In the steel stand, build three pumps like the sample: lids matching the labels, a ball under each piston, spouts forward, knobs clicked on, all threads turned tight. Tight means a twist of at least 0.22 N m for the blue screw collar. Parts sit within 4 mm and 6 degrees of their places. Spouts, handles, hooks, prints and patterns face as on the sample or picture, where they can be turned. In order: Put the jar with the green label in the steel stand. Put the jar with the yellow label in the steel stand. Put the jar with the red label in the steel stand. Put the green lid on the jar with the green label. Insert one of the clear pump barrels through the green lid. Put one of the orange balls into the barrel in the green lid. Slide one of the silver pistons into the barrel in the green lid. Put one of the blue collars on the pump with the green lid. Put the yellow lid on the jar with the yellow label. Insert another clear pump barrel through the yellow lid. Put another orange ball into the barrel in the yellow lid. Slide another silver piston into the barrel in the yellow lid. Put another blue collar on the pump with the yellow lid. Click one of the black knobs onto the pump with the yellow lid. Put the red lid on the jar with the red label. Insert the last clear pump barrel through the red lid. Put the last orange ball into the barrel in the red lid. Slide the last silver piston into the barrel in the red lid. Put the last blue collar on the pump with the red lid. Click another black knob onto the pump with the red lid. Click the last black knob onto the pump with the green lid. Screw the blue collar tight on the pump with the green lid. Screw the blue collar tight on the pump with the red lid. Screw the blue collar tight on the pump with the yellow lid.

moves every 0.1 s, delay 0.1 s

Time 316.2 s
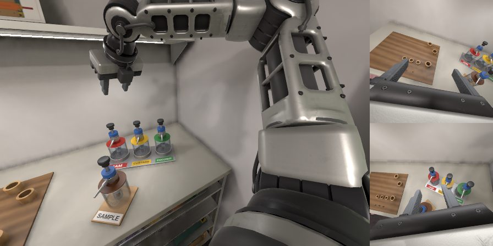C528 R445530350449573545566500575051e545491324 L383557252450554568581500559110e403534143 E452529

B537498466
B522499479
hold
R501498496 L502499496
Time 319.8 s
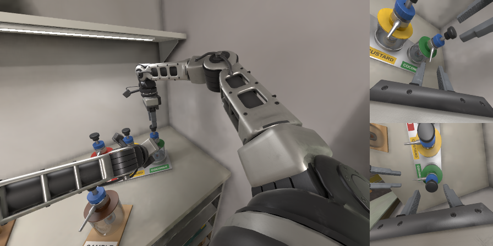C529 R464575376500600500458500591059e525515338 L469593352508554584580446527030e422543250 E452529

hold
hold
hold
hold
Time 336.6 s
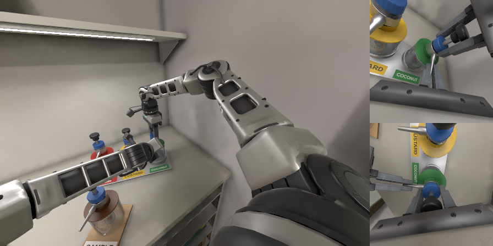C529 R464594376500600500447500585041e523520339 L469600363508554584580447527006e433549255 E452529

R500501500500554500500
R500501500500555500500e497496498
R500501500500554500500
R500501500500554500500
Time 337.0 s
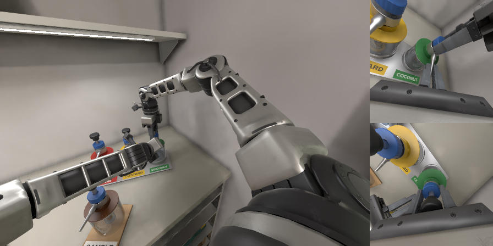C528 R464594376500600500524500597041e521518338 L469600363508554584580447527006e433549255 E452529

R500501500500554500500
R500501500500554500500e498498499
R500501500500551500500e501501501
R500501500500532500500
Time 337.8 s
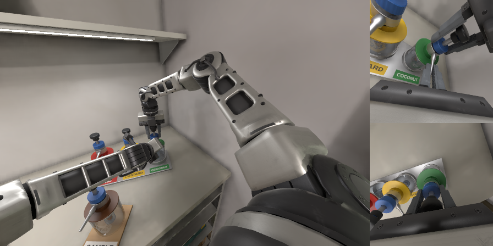C529 R464595376500600500597500523041e520516337 L469600363508554584580447527006e433549255 E452529

hold
R500501500
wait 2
R500501500500510500500
R500501500500518500500e501502501
R500501500500514500500
hold
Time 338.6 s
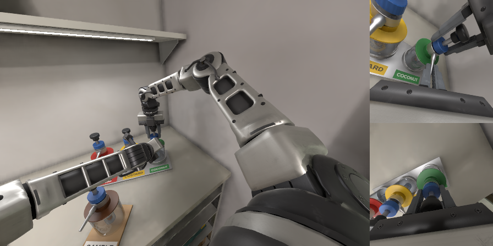C528 R464595376500600500600500509041e520516337 L469600363508554584580447527006e433549255 E452529

hold
R500501500500507500500
R500501500500512501500
R499501500500510501500
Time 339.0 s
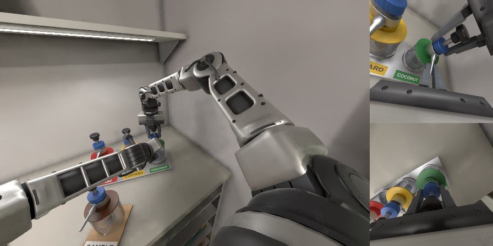C528 R464595376501600501600499503041e520516337 L469600363509554584581447526007e433549255 E452529

L501500501500498499500
hold
hold
R499501500500501500500 L502500501500496500500
R499501500500499500500 L503499501500495500500
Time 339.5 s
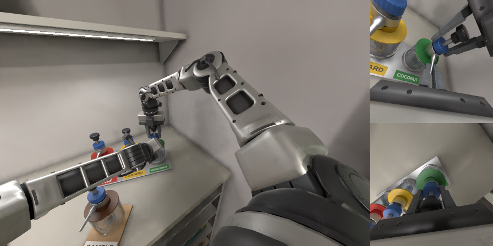C528 R464595376500600501600500499041e520516337 L469600363509554584581447526007e432549255 E452529

R500500500500499501500 L503499501500496500500
R500500500500499501500
hold
hold
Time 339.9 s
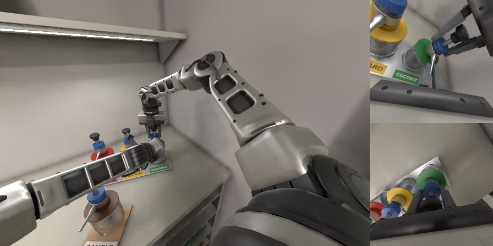C529 R464595376500600500600500503041e520516337 L470600363505554584580447529006e434549255 E452529

R500500500500501500518 L501500500500499499524
hold
R500500500
L499500500
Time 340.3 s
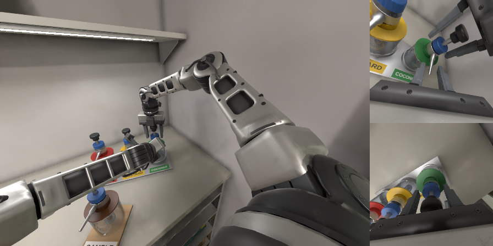C529 R464595376500600500600500503059e520516337 L470600363505554584579446529030e434550256 E452529

hold
hold
R500491500 L499495493
R500480500 L498490485
R499468500 L497484483e483485494
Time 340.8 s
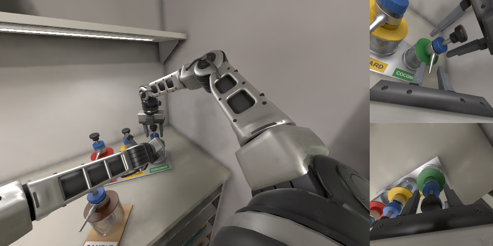C529 R464592376500600500600500503059e520515337 L470598361505554584579446530030e433549255 E452529

R500461499 L497478485
R501460500 L495469491500501500500
R504464500e507489496 L493461497
R511476500e514492499 L493461500
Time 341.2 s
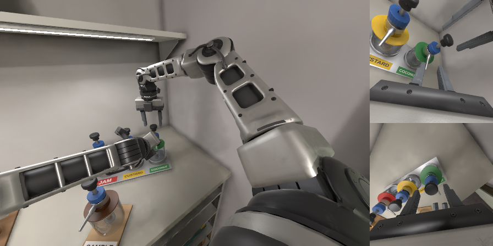C529 R464576376500600501600500503059e522509334 L468587356505554584579446529030e425541252 E452529

R518487501e519494500 L495466501500501500500
R519495500 L496477501
R516498500 L496487501
R509500500 L497495501
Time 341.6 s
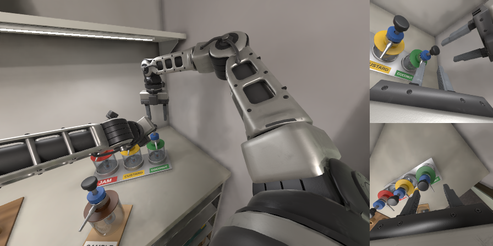C529 R470570376500600500600500503059e529506334 L466575356506554584580447528030e423532250 E452529

hold
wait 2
R501500500
B500500502
R502500501 L498500499 B500500504
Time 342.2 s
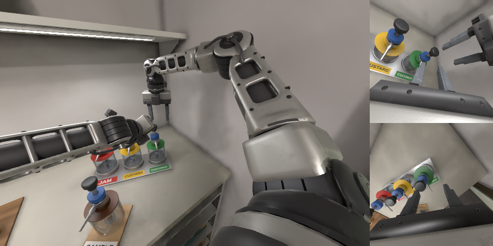C529 R473570376500600500600500503059e531506334 L465573356506554584580446528030e423531250 E452529

R502500501500501500500 L496500499 B500500506
R504500501 L496500499500499500500 B500500508
R506500501500501500500 L496500498 B500500510
R508500502500501500500 L496500498 B500500511
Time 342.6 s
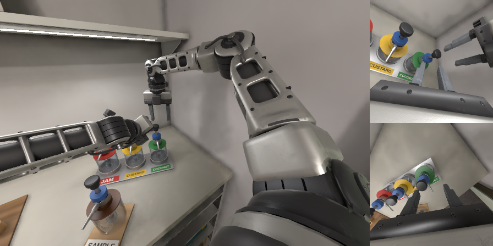C529 R474570376500600500600500502059e532506334 L464573356506554584579446529030e423531249 E452529

R510500502500502500500 L496500499500499500500 B500500513
R512500503500503500500 L497500499 B500500515
R514500503 L497500499500499500500 B500500516
R516500503500503500500 L496500499 B500500518
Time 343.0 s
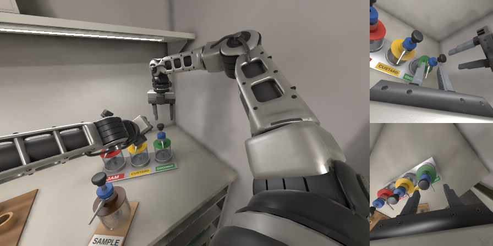C529 R478570377500600500600500499059e536505334 L462574355505554584579447530030e421531248 E452529

R517500503500503500500 L496500499 B500500519
R518500502500503500500 L497500499500499500500 B500500520
R520500502500504500500 L498500499 B500500521
R522500503500504500500 L498500499 B500500522
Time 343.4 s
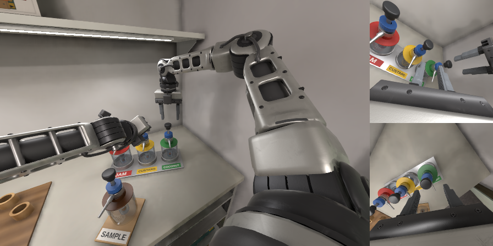C529 R486570378500600500600500495059e542505334 L461573354504554584579447531030e421531248 E452529

R523500503500504500500 L497500499e500497500 B500500523
R524500502500504500500 L498500499e500495499 B500500523
R525500502500505499500 L499500499e501497501 B500500524
R525500502500505499500 L499500500500499500500 B500500524
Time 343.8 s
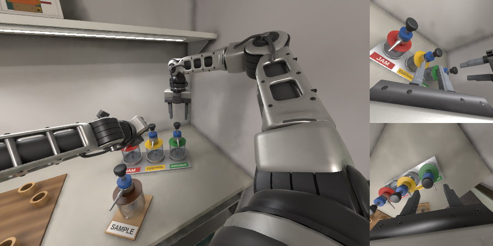C529 R496570379500600501599501488059e551506333 L460573354503554584579447531030e420530247 E452529

R525500501500504500500 L499500500 B500500524
R526500500500504500500 B500500524
R527500500500505500500 B500500524
R526500500500505500500e523510496 B500500523
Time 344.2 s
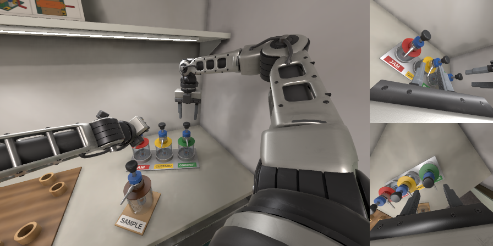C529 R507570380500600501598500482059e560508331 L459574354503554584578446532030e420530247 E452529

R526500500500505500500e522512496 B500500522
R526500499500504499500 L501500501 B500500522
R525500498500504499500 L502499501 B500500521
R523500498500504500500 L502499500500501500500 B500500520
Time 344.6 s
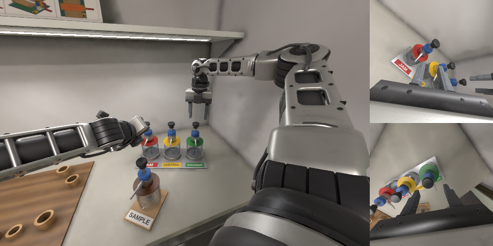C529 R517570380500600501597500475059e569512330 L459574354503554584578446532030e420530247 E452529

R523500498500504500500 L502500501 B500500518
R522500498500504500500 L502500501 B500500517
R520500498500504500500 L503501501 B500500516
R518500497499504499500 L503500501500501500500 B500500515
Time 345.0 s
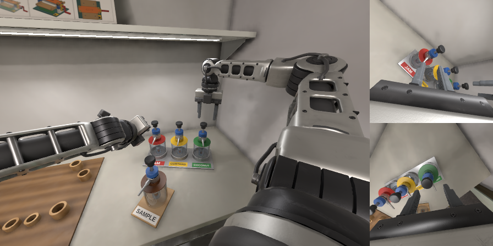C529 R528570379500600501595501469059e578518326 L460573354504554584579446531030e421530248 E452529

R517500497499503499500e511507494 L503500501 B500500513
R516500498500502500500e511505493 L503500501 B500500511
R514501497500502500500 L504500501500501501500 B500500509
R512501498500503500500 L504500501 B500500507
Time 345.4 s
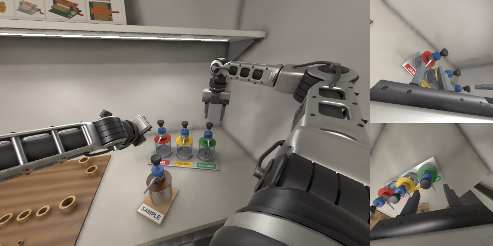C529 R536570378500600501593500464059e584522324 L462574355504554584579446530030e422530248 E452529

R511500498 L504500502500501500500 B500500505
R509499498500501500500e505504497 L504500502
R506499499500501500500e504505498 L505500501 B500500501
R505501499e502502499 L504500501500501500500
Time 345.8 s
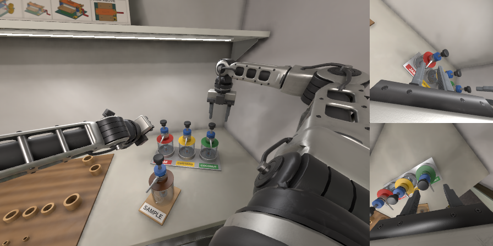C529 R541570377500600501592500461059e587523322 L464573356505554584580447529030e423530249 E452529

R503500499500501499500e501500499 L502500501
R502500499e501503500 L501500501
hold
L501500500
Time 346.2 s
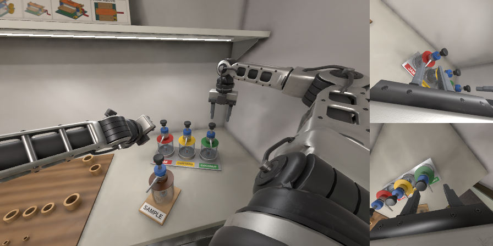C529 R542570376501600501592500460059e588524321 L465573356506554584580447528030e423530250 E452529

hold
hold
hold
Re501506501
Re501514503
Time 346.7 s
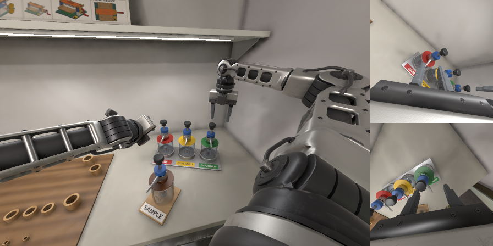C529 R542570376501600501592500460059e588524321 L465573356506554584580447528030e423530250 E452529

Re501518504
Re500517504
Re499515504
Re499515504
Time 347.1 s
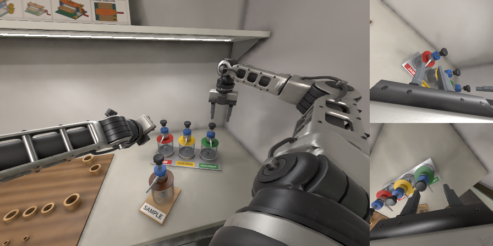C529 R542570376500600501592500460059e588531323 L465573356506554584580447528030e423530250 E452529

hold
Re500509502
hold
hold
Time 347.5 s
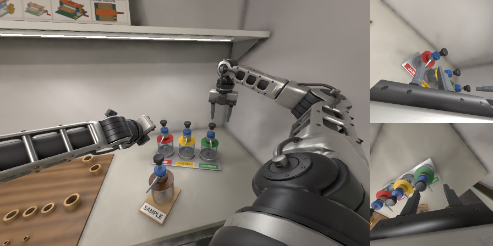C528 R542571376500600501592500460059e587536324 L465574356506554584580447528030e423530250 E452529

hold
hold
hold
R498500501 L501500500 B500500498
R497500501500499500500 L502500501 B500500495
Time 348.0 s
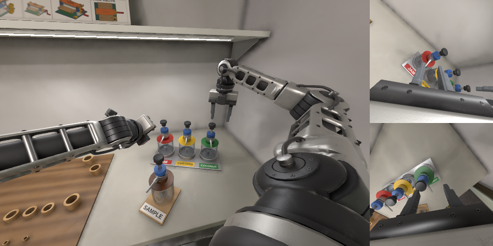C529 R542570376500600501592500460059e587536324 L465573356506554584580447528030e423530250 E452529

R496500501 L504500502500501500500 B500500492
R495500501500499500500 L506500502 B500500490
R493500501500499500500 L506500501500501500500 B500500487
R490500502500498500500 L505500502500501500500 B500500485
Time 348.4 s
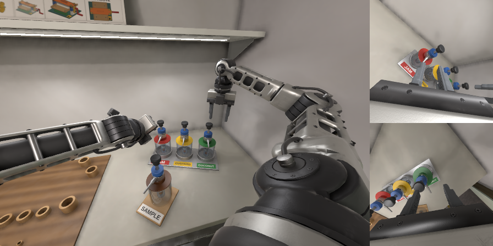C529 R540570377501600500592500462059e585538326 L467573356507554584580447527030e424531250 E452529

R489500503500498500500 L504500502500501500500 B500500485
R487500502500498500500 L503500501500501500500 B500500485
R485500502500497500500e488510510 L502500500 B500500485
R485500502500497500500e487508510 B500500485
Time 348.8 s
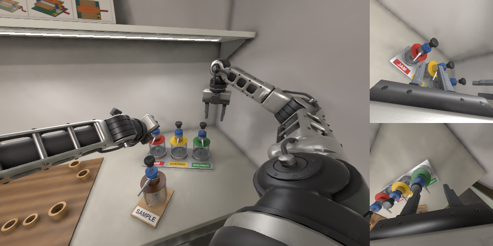C529 R535570378500600501593500465059e581542330 L469573357508554584581447526030e425531250 E452529

R485500502500498500500e488506509 L499500500 B500500487
R486500502500498500500e491500507 L497501499 B500500490
R487500502500497500500 L495500498500499500500 B500500493
R489500501 L495500498 B500500496
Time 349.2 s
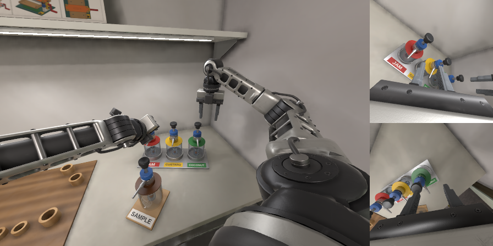C529 R528571379500600500595500468059e576545333 L468574357508554584581447526030e425531250 E452529

R492500501500499500500 L494500499500499500500
R493500501500499500500 L494500499500499500500
R495500500 L496500498500499500500
R497500500500499500500 L498500499
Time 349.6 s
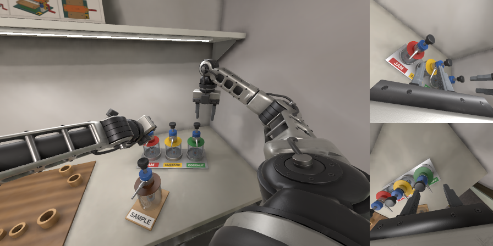C529 R525571379500600500595500470059e573546334 L466574356507554584580447528030e424531250 E452529

hold
hold
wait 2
R500500500e503494499
Re505490499
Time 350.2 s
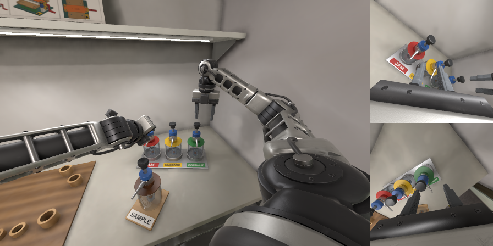C529 R524571379500600501596500471059e572546335 L465574356506554584580447528030e423531250 E452529

Re505490499
hold
Re503493499 Le501500500
hold
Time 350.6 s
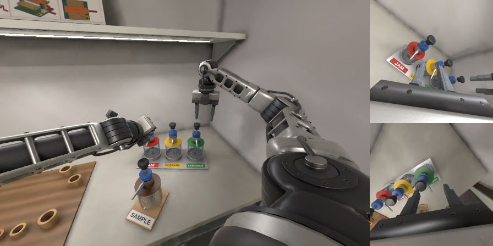C529 R524571379500600501596500471059e574543334 L465575356506554584580447528030e423531250 E452529

Re502493498 Le500501500
hold
Re502493498 Le500501500
hold
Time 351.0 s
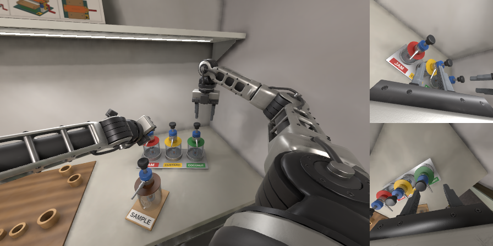C529 R524571379500600501596500471059e575540334 L465574356507554584580447528030e423531250 E452529

Re501494498
hold
Re502493498 Le500500499
hold
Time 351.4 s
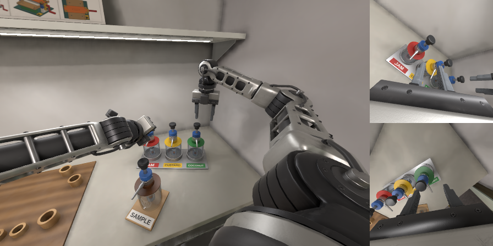C529 R524571379500600501596500471059e575538333 L465574356506554584580447528030e423531250 E452529

Re501493498
hold
hold
hold
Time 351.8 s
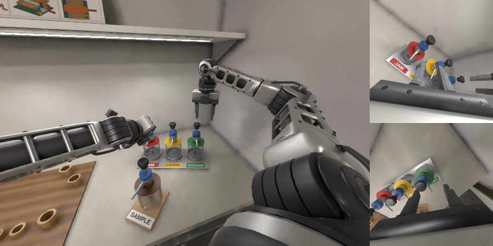C529 R524571379500600501596500471059e576535333 L465574356506554584580447528030e423531250 E452529

hold
R488496501500496500500e492490503 L494504498500503502500
R473492501500490500500 L486511497500506505500
R458491502500485500500 L476524497501510508500
